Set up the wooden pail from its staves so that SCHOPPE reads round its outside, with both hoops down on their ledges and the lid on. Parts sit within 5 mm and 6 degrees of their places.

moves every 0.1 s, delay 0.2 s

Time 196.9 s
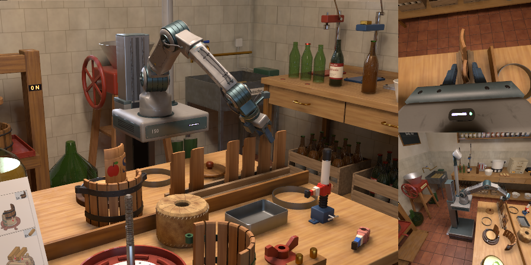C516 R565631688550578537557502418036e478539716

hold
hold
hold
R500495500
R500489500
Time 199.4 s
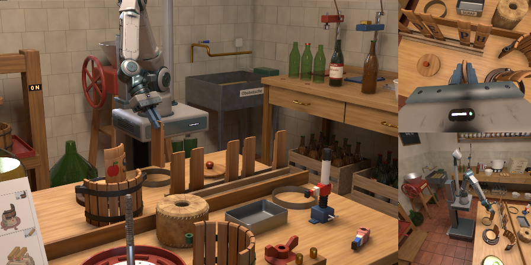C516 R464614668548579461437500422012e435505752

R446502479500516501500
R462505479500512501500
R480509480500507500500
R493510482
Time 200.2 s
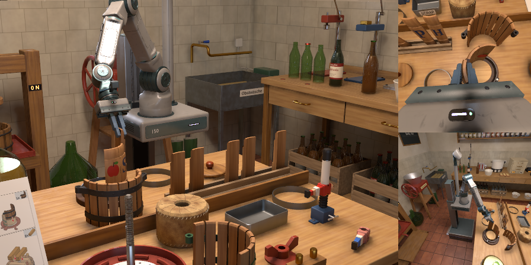C516 R436618654535579449418499443012e427511747

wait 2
R500501500
R500503499500498500500
R500505498500496499500
R501505497500496499500
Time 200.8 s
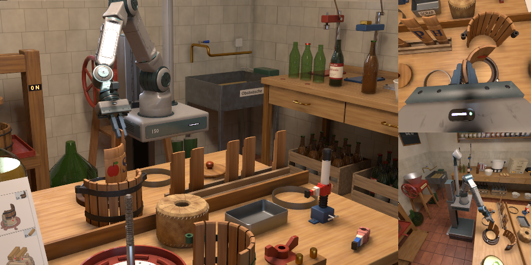C516 R436618653535579449418499443012e426511746

R501505497500496499500
R501503497500500500500
R500503496501505499500
R500502497
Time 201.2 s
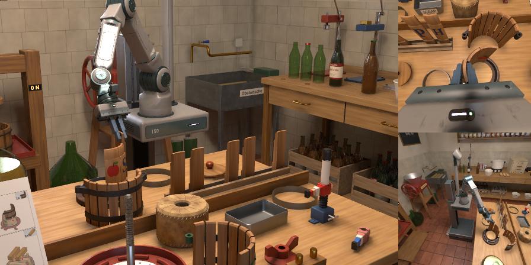C516 R437620652538578450420500439012e424513743

R500504498500503500500
R500506499
R500506500
R500506500
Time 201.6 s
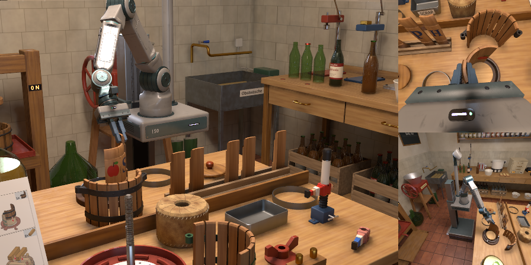C516 R437622650536578449418501443012e424514742

R500506500
R500506500500501499500
R500506500
R500506500500501500500
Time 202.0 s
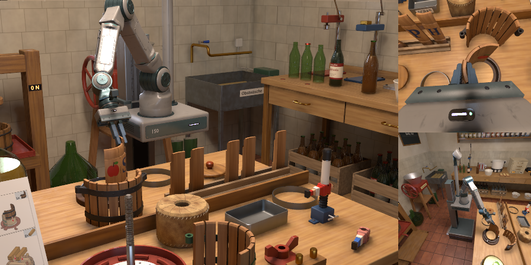C516 R437624650536578449418500443012e423515741

R500506499500501500500
R500506499
hold
hold
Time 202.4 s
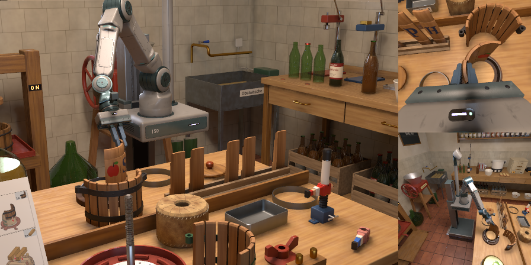C516 R437627650535578449417501444012e421516740

hold
R500500500500500500518
hold
hold
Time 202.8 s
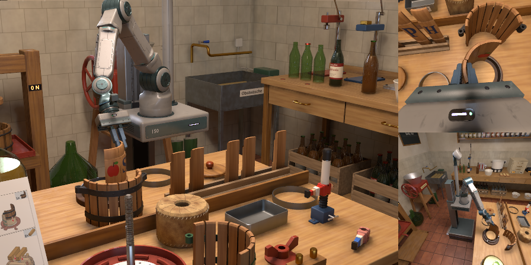C516 R437628650535578448417501445012e421517740

hold
hold
hold
R501495500
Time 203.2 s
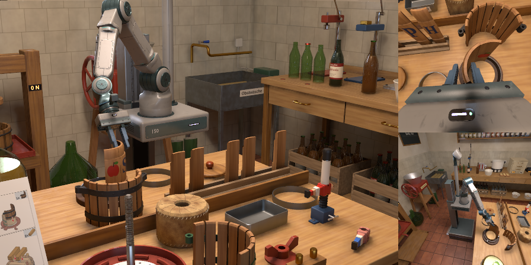C516 R437628650535578448417501445030e421517740

R501488500
R504477500500501500500
R508468499501503500500
R517458498501506501500
R526452497501509501500
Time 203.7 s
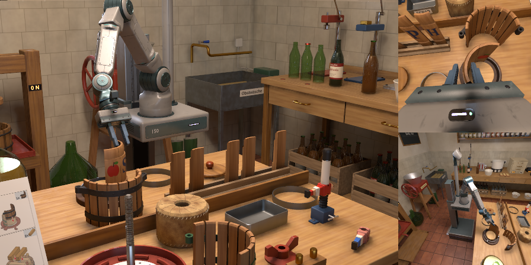C516 R437625650535578448417501445030e423515741

R535448496501512501500
R540447495502514501500
R544447494502516501500
R545448494502516500500
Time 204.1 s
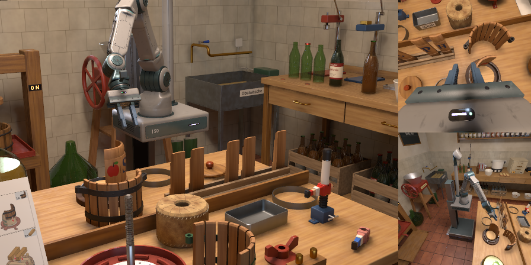C516 R446606649528579446411501455030e438506750

R545453495501517500500
R545461498501518500503
R547476502501520500500
R549491506501521500500
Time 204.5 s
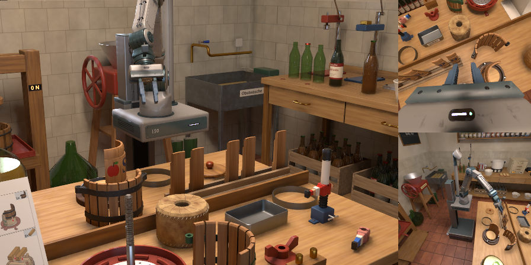C516 R461587647517581444404501472030e455501760

R551509510500523500500
R553521513499525500500
R555530516498527500500
R556533518498528500500
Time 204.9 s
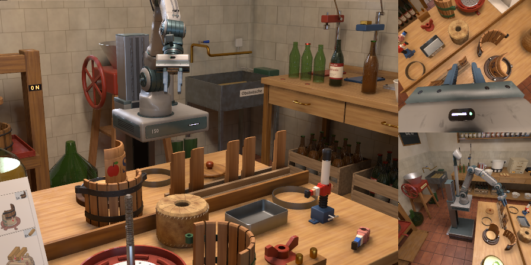C516 R480579648501582442400500499033e467501763

R557535519498528500500
R556535520499529500500
R556536521499529501500
R554536521499529501500
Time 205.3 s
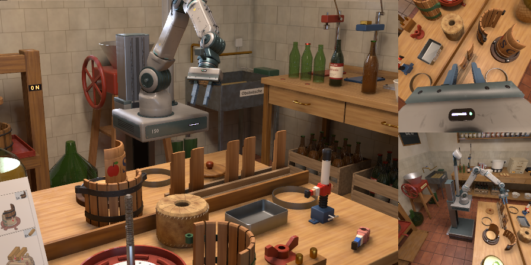C516 R504593655477580445408500539033e491509763

R549536519499526501500
R540534515499522500500
R527530509500517500500
R515525504500511500500
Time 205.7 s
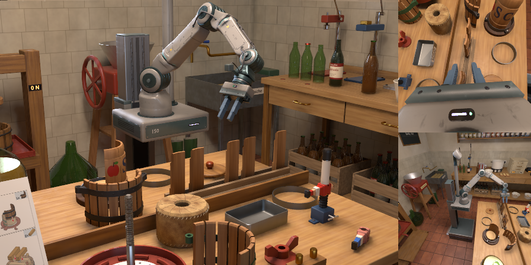C516 R525607664456579457430500571033e515526761

R504517500500506500500
R499511499
R498504498
R499502499
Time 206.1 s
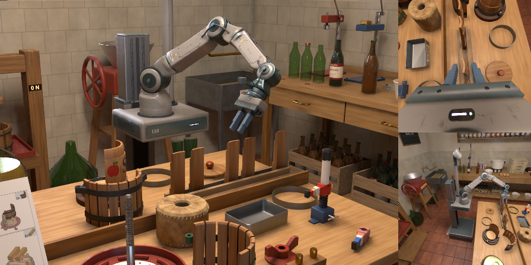C516 R533616666449578465443500582033e523537757

hold
hold
hold
R498503499
R497507497
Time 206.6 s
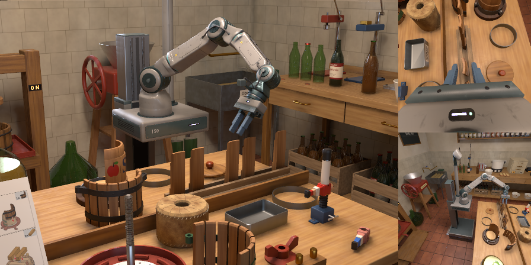C516 R532618666449578465444500583033e523538757

R495514495
R494519494
R493522494500499499500
R494522495
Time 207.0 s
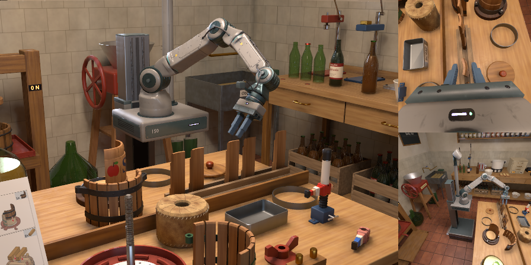C516 R531621665449578465444500583033e524539756

R496517496
R498511498
R499505499
R499502500
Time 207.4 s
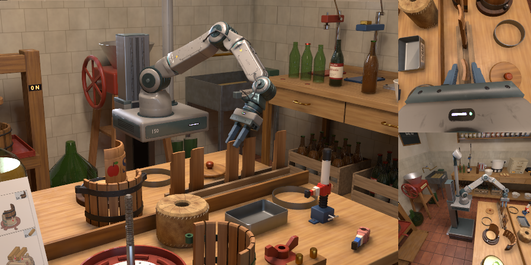C516 R529629663450579465443500582033e525542753

hold
R500500500500500500467
hold
hold
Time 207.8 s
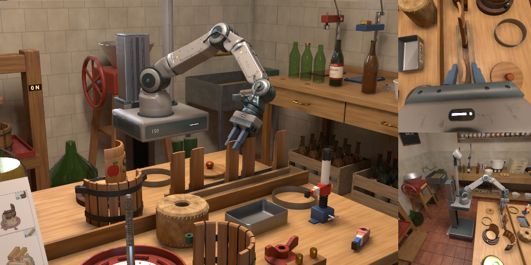C516 R529631662450579465443500582033e525543753

hold
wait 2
R500495500
R500489500
R498479498
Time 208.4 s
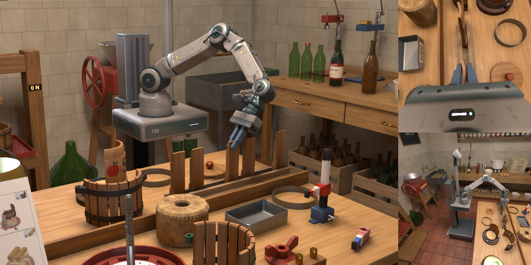C516 R529630662450579465443500582012e525543753

R496471496500498500500
R490464487500495500500
R483462478500491500500
R474462465500486500500
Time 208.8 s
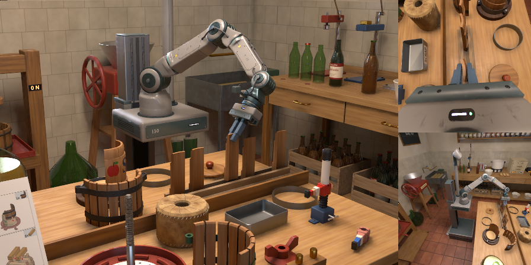C516 R528622661450579464442500581012e523539754

R467464456500482500500
R463465450500479500500
R461466448499478500500
R462466447499478500500
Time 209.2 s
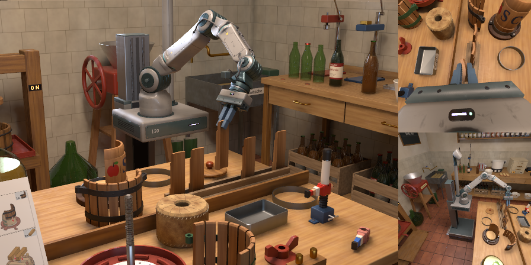C516 R519609649457579456429500570012e513531751

R461466448499478500500
R462467448500477500500
R460468449500477500500
R458471453500476500500
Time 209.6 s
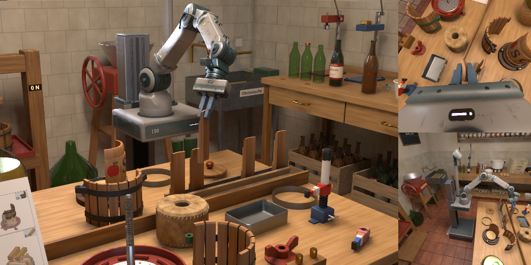C516 R502594626474579444410500543012e498524741

R455477460500474500500
R449486471500470500500
R444493480500467500500
R440500489500466499500
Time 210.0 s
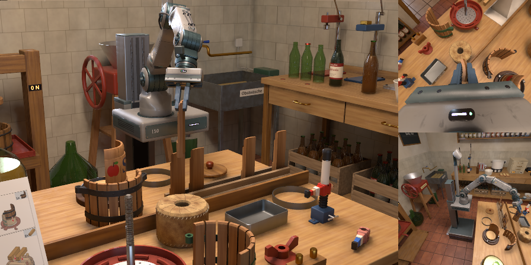C516 R485584608494579439400500510012e477522730

R440505494500465499500
R440511500500465499500
R439515505500464500500
R441522512500464500500
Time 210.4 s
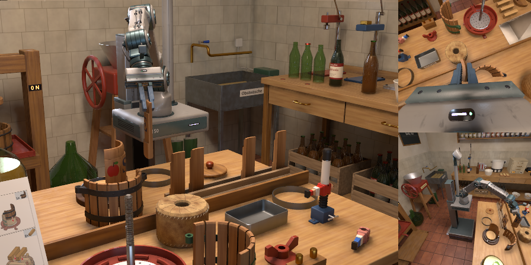C516 R465583604519579442405501470012e447523725

R443529519500465500500
R446535526500467499500
R448539530500469500500
R451540531500470500500
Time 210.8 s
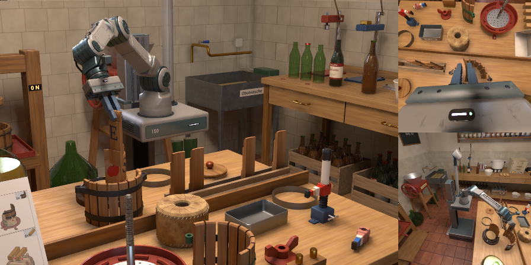C516 R438593609547579460434501425012e421535720

R455540530501472500500
R466536526501477500500
R480532521500482501500
R497524514500488501500
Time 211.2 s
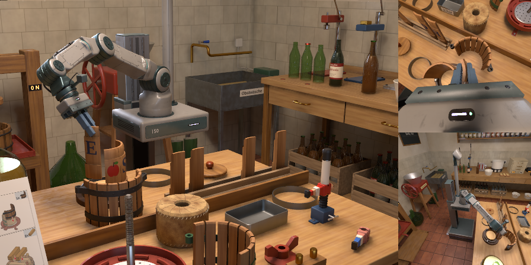C516 R419608621559578481468501405012e406551718

R507518508
R511511504500498500500
R509506502
R505502501500500500500
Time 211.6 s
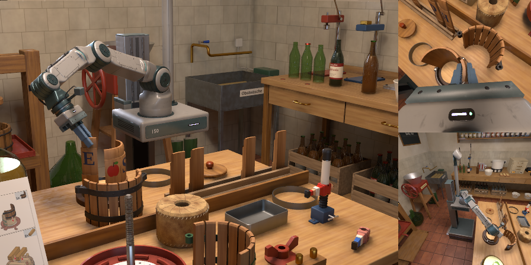C516 R418618626561579490482501402012e403558716

R502501500
hold
hold
R501501500500501500500
R501503500500503500500
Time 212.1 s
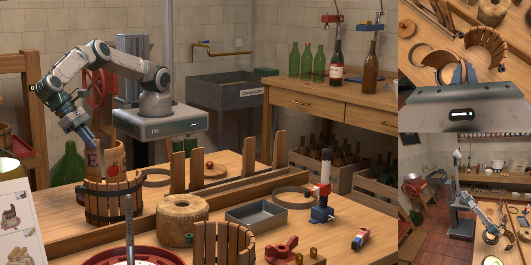C516 R420619626561579490482501402012e403557717

R502504501501504500500
R502504501501505500500
R503505501501505501500
R503504502
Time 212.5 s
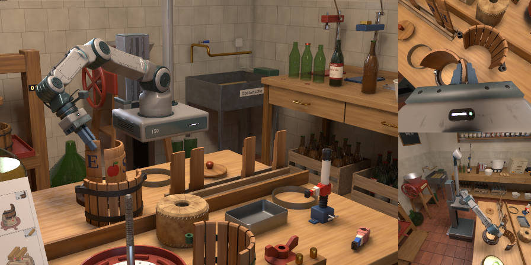C516 R420620626561579488479502402012e403556718

R505502504500498500500
R504502503499496500500
R502504502
R501505501500499500500
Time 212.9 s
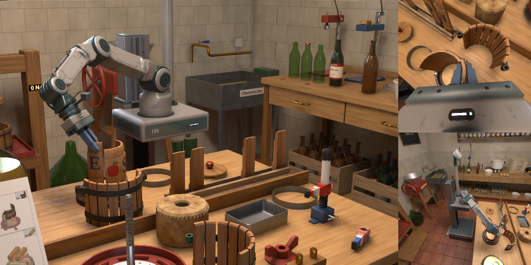C516 R422621627560579487477502403012e402553719

R501506501
R501506500500499500500
R500506500
R500505500
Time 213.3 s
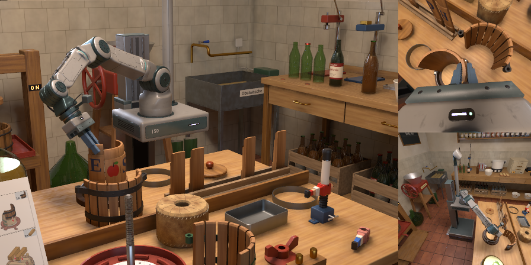C516 R422623627560579488478502402012e402554718

R500506500500499500500
R501506500
R501506500500499500500
R501506501500499500500
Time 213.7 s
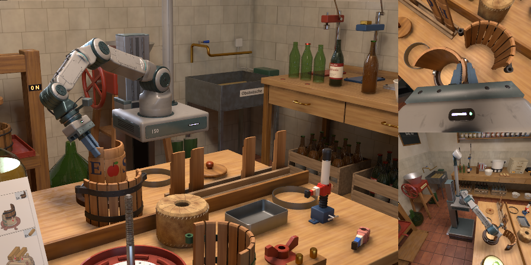C516 R422626627560579489480502402012e402556718

R501505501
hold
hold
hold
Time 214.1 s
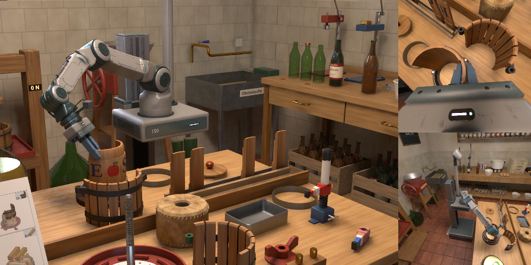C516 R422628628560579489481501402012e402557717

R500500500500500500500
hold
hold
hold
R500500500500500500518
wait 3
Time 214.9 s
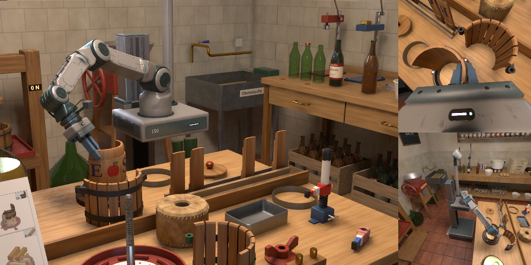C516 R422628628560579489481501402014e402557717

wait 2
R500495500
R501490500
R505481498500503500500
R511474496500507501500
R521468491500515502500
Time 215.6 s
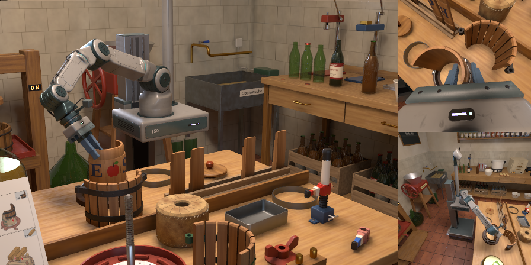C516 R422627627560579489481501402030e402556718

R532468487501523502500
R543471483501531502500
R549475481501536503503
R553479483501539503500
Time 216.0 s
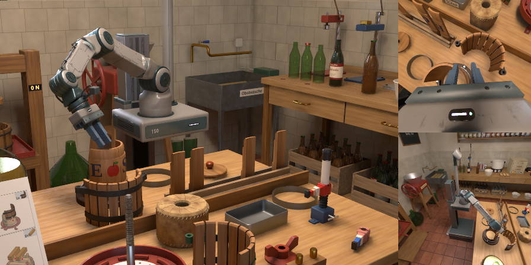C516 R428617625557580481467501406030e407544721

R554482486501540502500
R551486491501539501500
R549488495500537500500
R546490498500535500500
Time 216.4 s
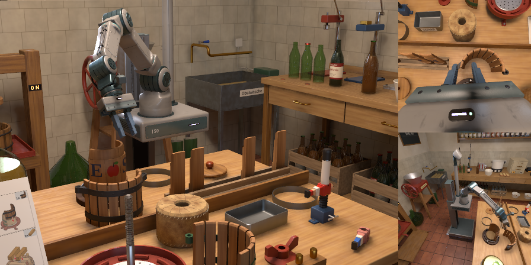C516 R450607618536583456422501438033e427526726

R544491499500533500500e571490509
R542493502500533500500e567497509
R541497506500533500500e567503510
R541502514499534500500e570507513
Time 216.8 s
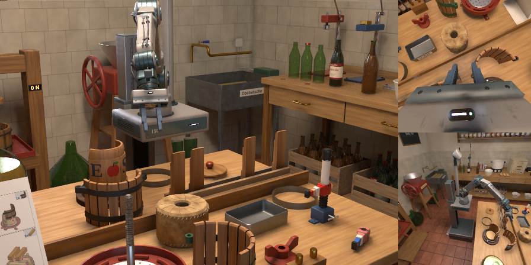C516 R469602616511583445402501482033e455519729

R541506522498535501500e572512517
R539513533498537501500
R538518542497539502500
R535523545497538502500
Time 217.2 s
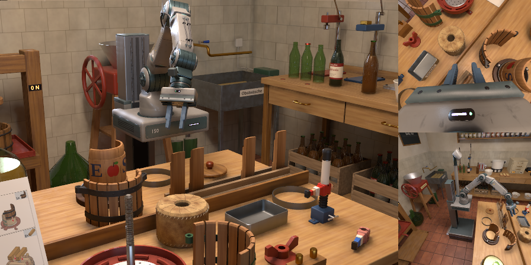C516 R484603621485582445404501527033e482521734

R531525542497535503503
R520525532499528502500
R511522521499520502500
R503517510500511501500
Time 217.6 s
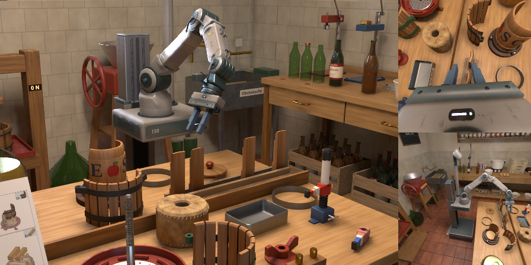C516 R498610638457579456429501570037e507530743

R499512503500505500500
R497507499
hold
hold
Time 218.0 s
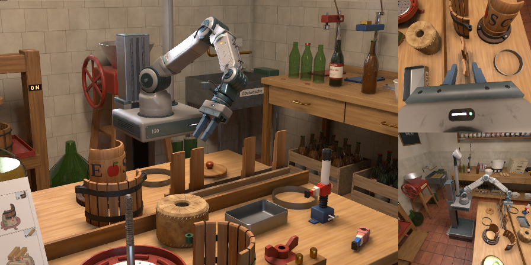C516 R501617643448578465444500583036e514537743

hold
R499503499
R498508498
R497515496501499500500
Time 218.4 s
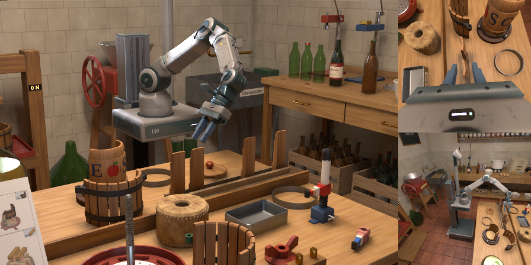C516 R500618643448578465444500583036e514538742

R495520495
R495523495500499500500
R495523496
R496517497
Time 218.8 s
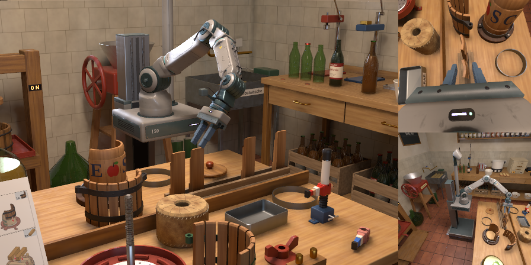C516 R499623642449578465443500582036e514540740

R496511498
R498505499
hold
hold
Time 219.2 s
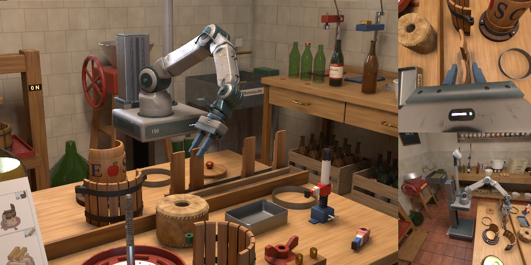C516 R497630640449578465443500582036e516544738

R500500500500500500464
hold
hold
hold
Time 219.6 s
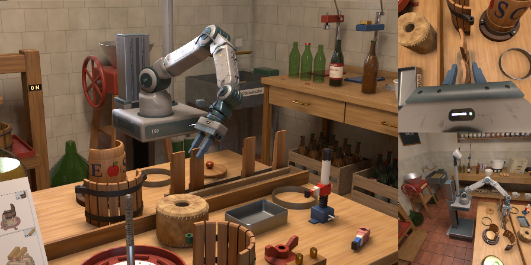C516 R497631640449578465443500582022e516544738

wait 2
R500495500
R500489500
R499479500500499500500
R498471502500498500500
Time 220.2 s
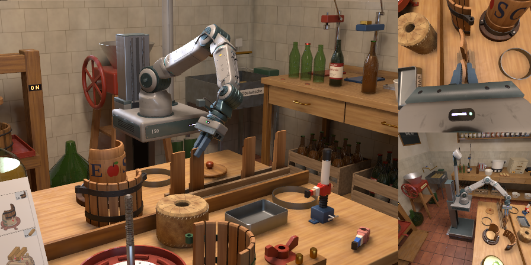C516 R497630640449578465443500582013e516544738

R493461505500495500500
R487454510500491500500
R479448515500485500500
R474446519500481500500
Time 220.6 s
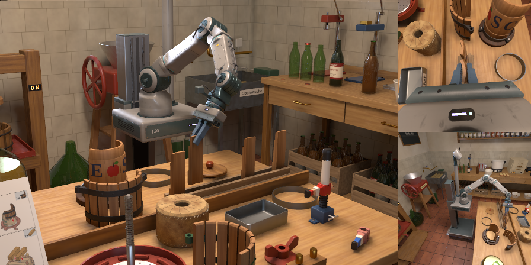C516 R496620641450578463440500580013e513537741

R469446521500478500500
R466449520500477500500
R458456515500478500500
R452465508500480500500
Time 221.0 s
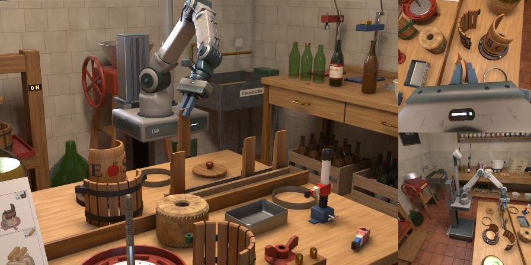C516 R485597649463578450420500560012e499516755

R445475499500483500500
R440482493500485500500
R438487489500486500500
R439490488500486500500
